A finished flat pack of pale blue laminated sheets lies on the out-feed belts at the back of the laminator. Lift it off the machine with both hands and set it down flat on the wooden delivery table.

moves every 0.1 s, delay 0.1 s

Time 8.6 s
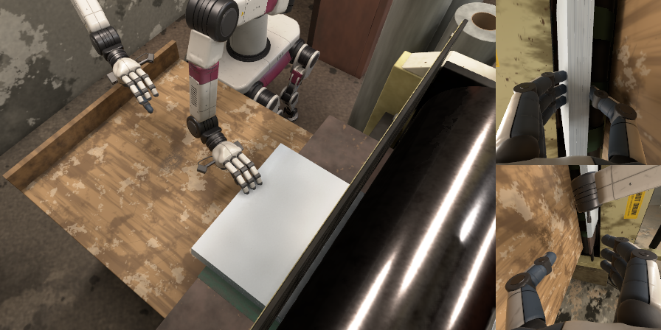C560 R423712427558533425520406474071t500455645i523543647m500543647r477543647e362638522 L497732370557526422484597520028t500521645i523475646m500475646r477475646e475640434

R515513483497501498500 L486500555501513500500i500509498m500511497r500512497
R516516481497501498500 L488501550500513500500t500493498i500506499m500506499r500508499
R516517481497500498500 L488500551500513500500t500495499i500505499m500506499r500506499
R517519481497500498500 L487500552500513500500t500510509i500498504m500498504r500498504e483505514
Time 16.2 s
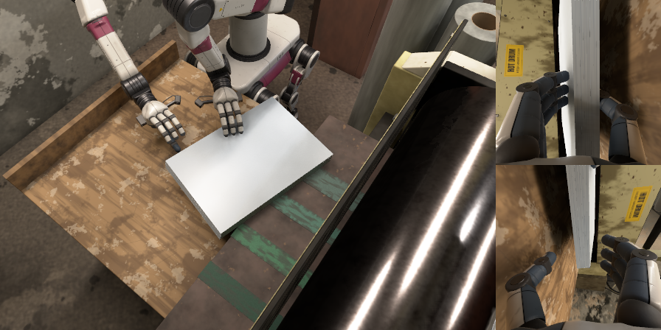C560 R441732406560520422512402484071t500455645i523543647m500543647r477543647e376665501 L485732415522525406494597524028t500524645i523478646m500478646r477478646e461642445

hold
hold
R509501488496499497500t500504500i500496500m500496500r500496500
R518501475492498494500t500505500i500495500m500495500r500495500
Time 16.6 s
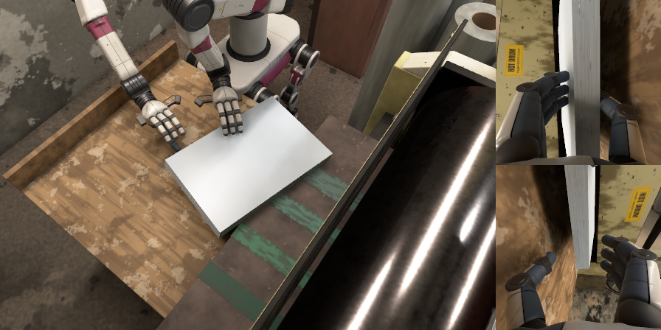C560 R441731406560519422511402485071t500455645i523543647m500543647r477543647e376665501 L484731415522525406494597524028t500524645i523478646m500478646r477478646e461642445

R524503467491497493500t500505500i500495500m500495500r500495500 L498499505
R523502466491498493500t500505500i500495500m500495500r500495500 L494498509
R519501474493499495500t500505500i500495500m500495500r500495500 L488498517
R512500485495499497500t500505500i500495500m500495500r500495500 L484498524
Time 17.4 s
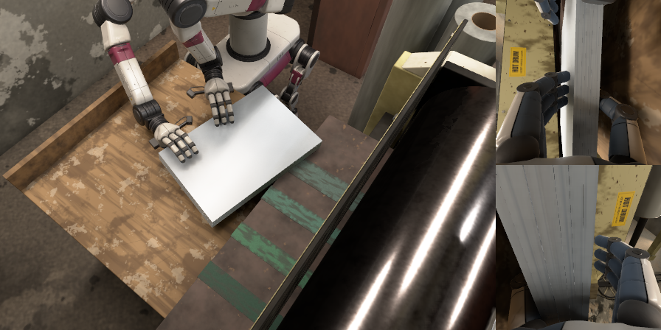C560 R453733390564500423500400500050t500465645i523532647m500532647r477532647e392683493 L477731425523525406495597524028t500524645i523480646m500479646r477477646e456643450

Rt500499500i500495500m500495500r500495500
Ri500495500m500495500r500495500 L498498505
Ri500495500m500495500r500495500
Ri500495500m500495500r500495500
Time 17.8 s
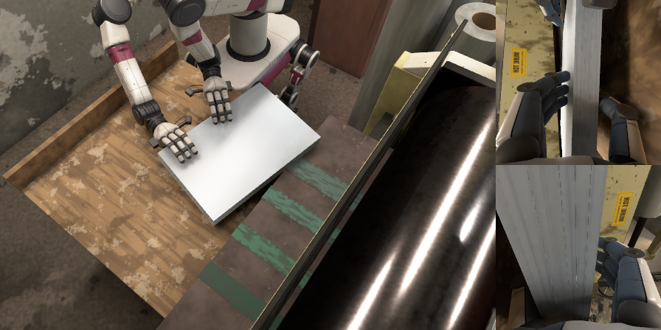C560 R452733391564500423500400500044t500465645i523527647m500527647r477527647e392683493 L476731426523525406495597525028t500524645i523480646m500478646r477477646e455643451

Ri500495500m500495500r500495500
Ri500495500m500495500r500495500
Ri500495500m500495500r500495500
Ri500495500m500495500r500495500
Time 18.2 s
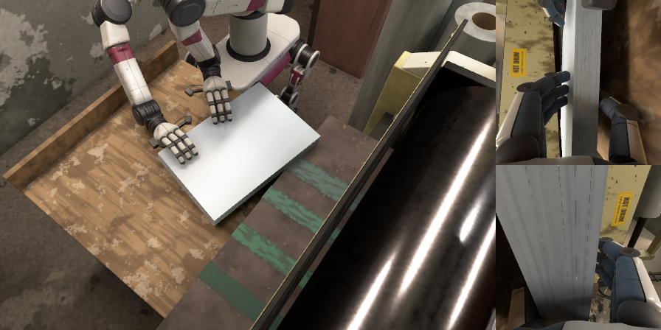C560 R452733391564500423499400500039t500465645i523521647m500521647r477521647e392683493 L476731426523525406495597525028t500524645i523480646m500478646r477477646e455643451

Ri500495500m500495500r500495500
Ri500495500m500495500r500495500
Ri500495500m500495500r500495500
Ri500495500m500495500r500495500
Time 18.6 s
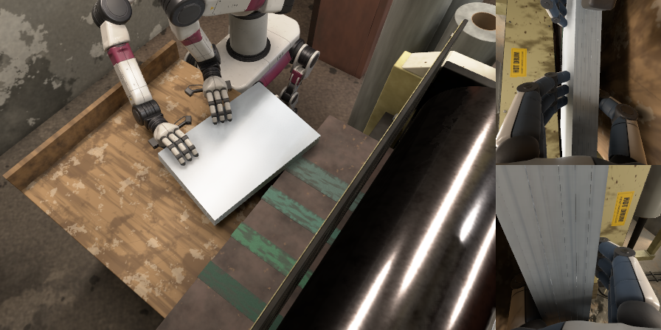C560 R452733391564500423499400500033t500465645i523516647m500516647r477516647e392683493 L476731426523525406495597525028t500524645i523480646m500478646r477477646e455643451

R501493499498500499500i500499500m500495500r500495500 L499496502
R500485499494500496500m500495500r500495500 L498491502
R498477498491501493500m500494500r500495500 L496483500
R494470496489501491500t500501500i500501500m500495500r500495500 L494474498
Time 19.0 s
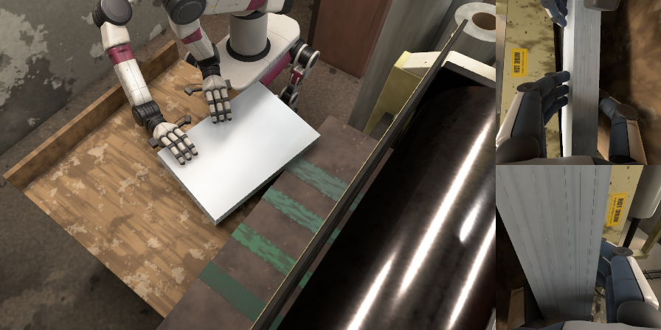C560 R452730391564493424496400505031t500462645i523514647m500510647r477510647e392684493 L476729426523525406495597525027t500524645i523479646m500479646r477478646e456642452

R492469494490500492500t500501500m500495500r500495500 L492470496
R491474494493500495500t500511498i500495498m500497498r500497498 L491473496
R492482496496500497500t500522496i500490496m500493496r500494496 L492481497i500510496m500508498r500507498
R495489498t500531493i500487495m500491495r500491495 L495489500
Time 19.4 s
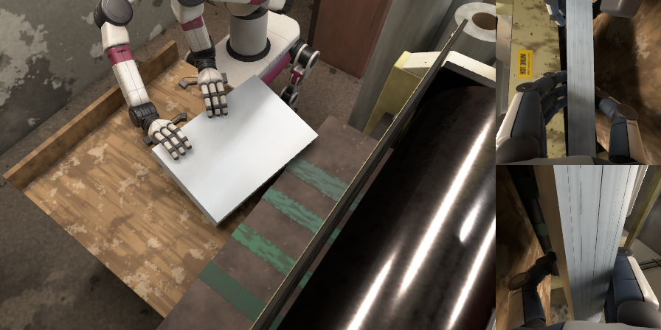C560 R449719388563479425487402516032t500457645i523513646m500506647r477506646e392685493 L473719423523526406494597525027t500523645i523477647m500479646r477480646e462630453

Ri500491497r500492496
Ri500497499r500492496
hold
hold
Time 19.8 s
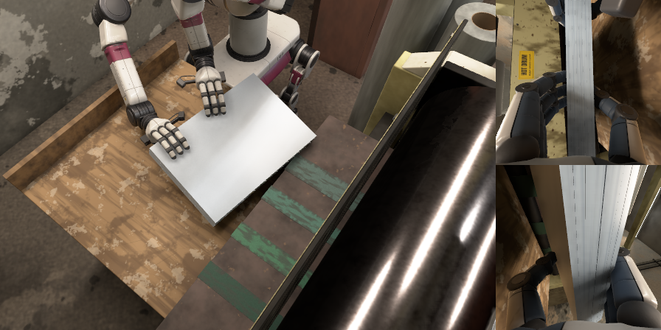C560 R449718388563480425487402515031t500458645i523507644m500506646r477505645e391683493 L472718423522526406493597525027t500523645i523477646m500479646r477480646e463627453

R500493500e500508502 L500494502498501499500
R501489500496500497500e500506501 L501490502496501499500
R501484499495501496500 L501486502494500498500
R502482499494500495500 L502483501493500497500
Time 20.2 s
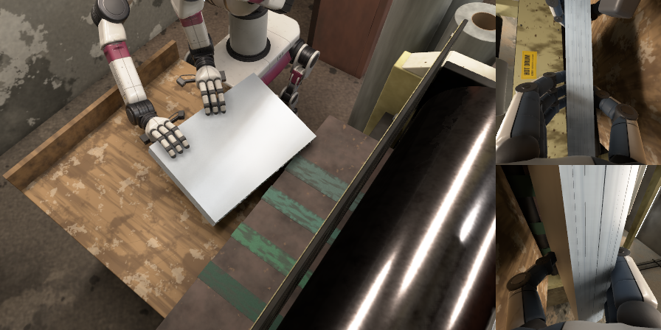C560 R449716388563480425487402515031t500457645i523507644m500506646r477506645e390683494 L472717423522523405494597522027t500524645i523477646m500479646r477481645e463627454

R501481499493500495500 L502483501493500497500i500510497m500508497r500506498
R501485501493500494500 L502482503494500498500t500474489
R500491501 L501488502
L501493502498501499500
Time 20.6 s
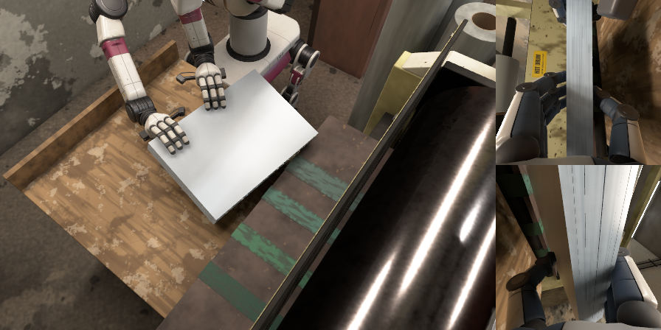C560 R449711387563478425486402517031t500457645i523507644m500506645r477506645e390680493 L473711422523515404496599515027t500525645i523479646m500481645r477483645e462626457

hold
Lm500506498
hold
R497497500495501495500 L499495501499501499500
R493497500495503495500 L497495498499503499500
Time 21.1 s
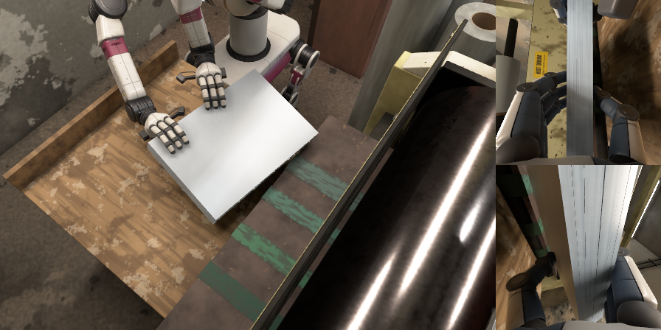C560 R449710387563478425486402517031t500457645i523507644m500506645r477506645e390679494 L473711422522515404496599515027t500526645i523479646m500481645r477483645e462626457

R483497499494507495500i500498500m500493497 L493495493499507499500
R471497499493512495500 L487495488499512499500e506497496
R462496499493516495500 L481494483499516500500e510500486
R457495499493518495500e483517511 L478494481499518500500e511498487
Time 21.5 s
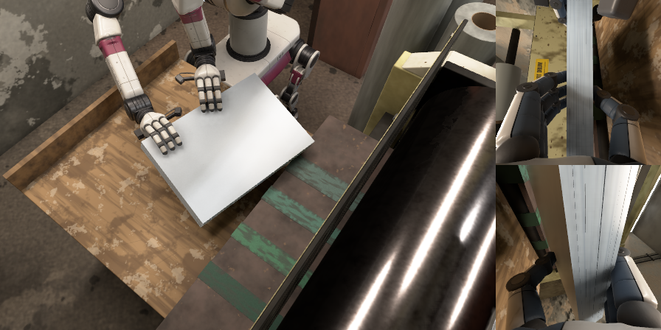C560 R443710386555478420488402519032t500457645i523508644m500506645r477506645e386679495 L469711419513515402498599515027t500526645i523479646m500481645r477483645e463625456

R457496500493518495500 L477493480499519500500
R457498500493518495500 L475494479499519499500
R459495501492518496500 L476493478499519499500
R463494503492518497500 L479493480499519500500
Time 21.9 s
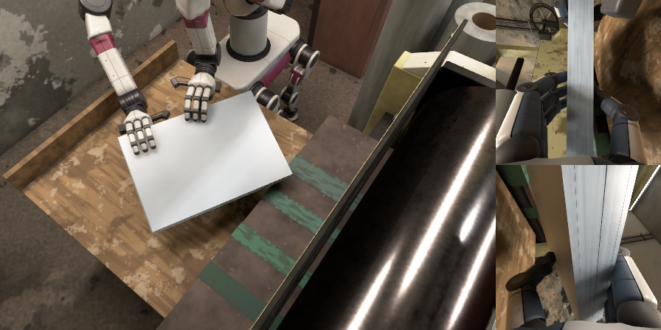C560 R424710385532477408493403522032t500456645i523508645m500506645r477505645e377681500 L458711410488515402502599515027t500526645i523479646m500481645r477483645e467623453

R466497503492518498500 L480494479499519500500
R468498503493518498500 L480495478499518500500
R472497504492518498500 L483494479499518500500
R476495506492518499500 L485494480499519500500
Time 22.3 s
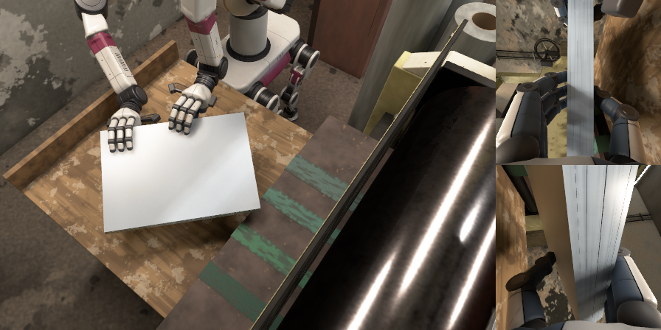C560 R409710385508477403499403523032t500456645i523508645m500506645r477505645e373683503 L449711400462515409505599514027t500526645i523479646m500481645r477484645e470622451

R481496507492518499500 L488494480498519500500e507500493
R485498508493519500500 L491495481498519500500e502503495
R490500510493518500500 L494496483499518500500
R497501512494518500500 L499498484500518500500
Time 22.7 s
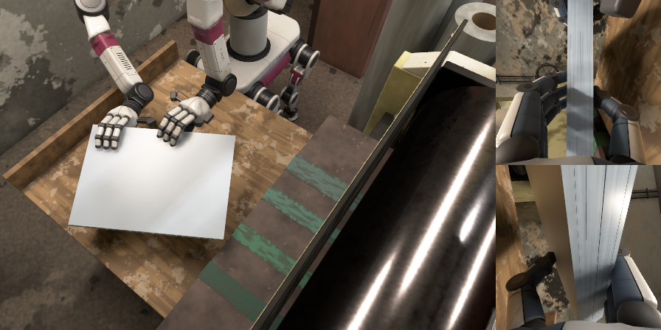C560 R400710388482477404505403522032t500456645i523508645m500506645r477505645e374686503 L442711392440515422509599512027t500526645i523479646m500481645r477484645e472623448

R503506513495518501500e521523492 L504503486500518499500
R508512512497518500500e525526491 L508508487501518497500
R511515511498516500500 L509511487501517496500
R512515509499515500500 L510511486501515496500
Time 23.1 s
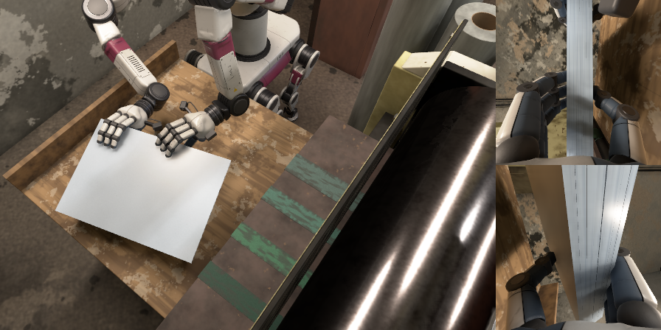C560 R400714393457482411509402516032t500456645i523508645m500506645r477505645e380692501 L442715386422518440513598511027t500526645i523479646m500481645r477484645e477627440

R511514506499512500500 L509510488501512496500
R508513504498509500500 L507509490500509497500
R504509502497506501500 L504506492499506497500
R501507500497503501500 L503504494499503497500
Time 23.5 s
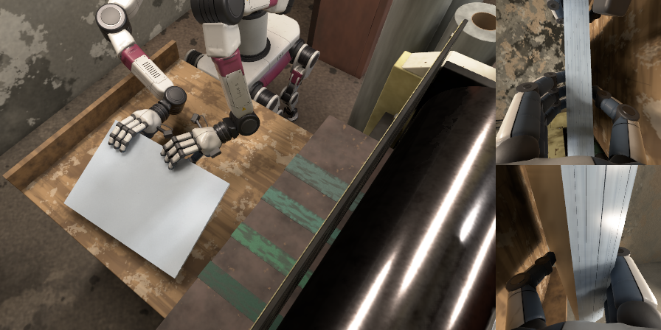C560 R404722395442491419507400506032t500456645i523508645m500506645r477505645e389698498 L444721382413524456520597512027t500526645i523478646m500481645r477485644e480634434

R499506500497501501500 L503503497499501497500
R499506502497500502500 L504503501499500498500
R499510503499499501500 L505507503499500497500
R499515504502499498500 L507514506500500495500
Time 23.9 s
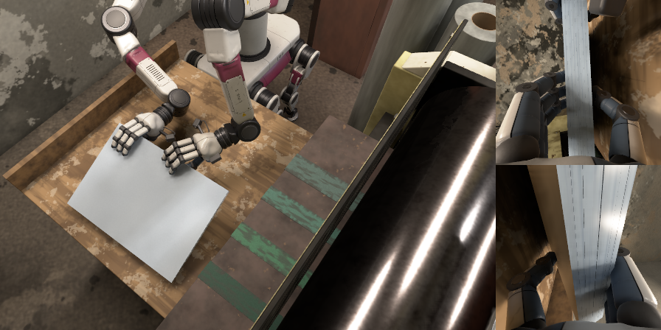C560 R405726395439495421504400503031t500458645i523508645m500506645r477506646e392700497 L444725380413527458523596513027t500526645i523478646m500481645r477485644e480636433

R499516503504499497500 L507516506501500494500
R499512502504500497500t500526493i500495498m500490496r500488495 L507514505501500494500
R499506501 L505507503
L504502501500500497500
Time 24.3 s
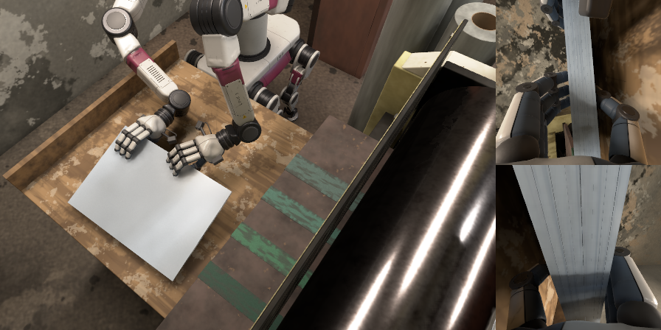C560 R405732396439503421500400496027t500463645i523509645m500508646r477508646e392701498 L445732383414532459528595515027t500526646i523479645m500482645r477484644e479639432

R498498500500499500500 Li500507499
hold
hold
R499499500t500518496i500496499m500492497r500491497 L502499499t500479492i500506498m500504499r500503499
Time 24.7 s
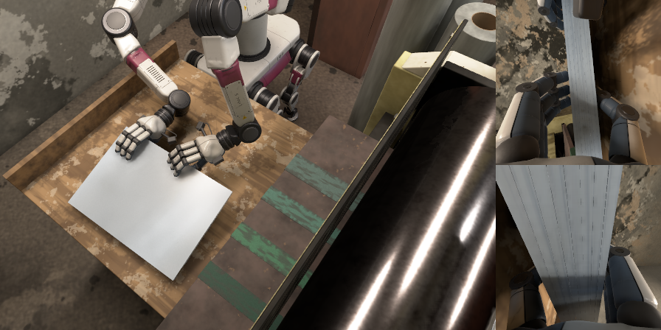C560 R405733397439504421499400496027t500463645i523508645m500508646r477508646e391702498 L446733383414533460529595514027t500526646i523479646m500481645r477484644e478640432

R499500500t500506499i500499500m500497499r500497499 L502498498t500493499i500502500m500502500r500501500
R500500501t500499500i500501500m500501500r500501500 L502496498t500501500i500499500m500499500r500499500
R501499503t500498500i500502500m500502500r500502500 L501494498t500502500i500498500m500498500r500498500
R505496508t500498500i500504500m500504500r500504500 L500493498500499498500t500501499i500496500m500496500r500496500
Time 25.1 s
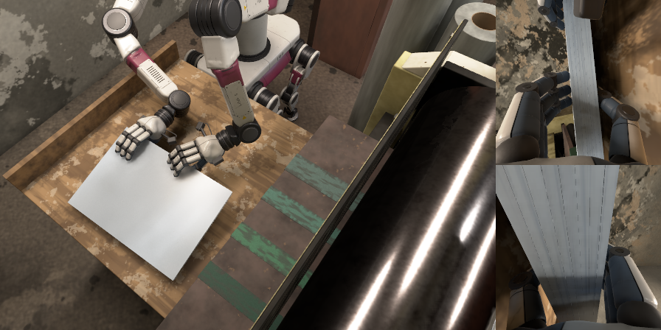C560 R405734397439504421499400496029t500461645i523509645m500508646r477508646e392702498 L446733383415533460530594515030t500529647i523479646m500482645r477484644e478640432

R510494513t500497500i500505500m500505500r500505500e496502503 L500493498501500497500t500499498i500495500m500495500r500495500
R516494520t500490500i500517501m500516500r500516500e495503504 L499494499501500496500t500503498i500487501m500486501r500484502
R520495527t500482500i500526502m500532501r500532501e494503504 L498496499502500494500t500509498i500480501m500479502r500477502
R521497533500500500500t500482500e494503504 L497500500503500492500t500507498i500483501m500481502r500479502
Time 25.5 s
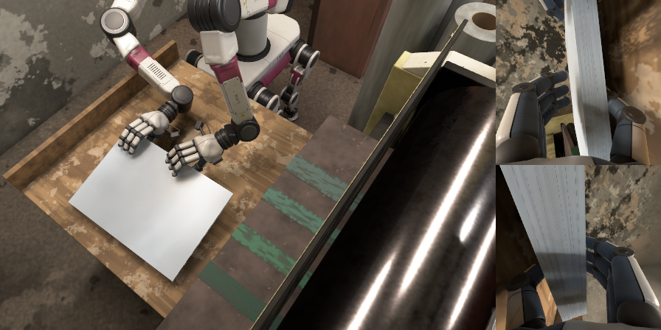C560 R408733402439504421499400496041t500455645i523515645m500514646r477514646e389702500 L445732382416537460533593516048t500541646i523473646m500476645r477478645e477638434

R521498535501500499500t500491500i500520500r500521500e495504504 L497502500504500492500t500503498
R520496532502500498500t500501499m500510499e496503504 L498505500504500491500t500498499r500494500
R516493528503500498500t500506500i500508500 L498509500504500491500t500494500
R510487521503501497500t500508500r500502500 L499510502503500491500t500492500
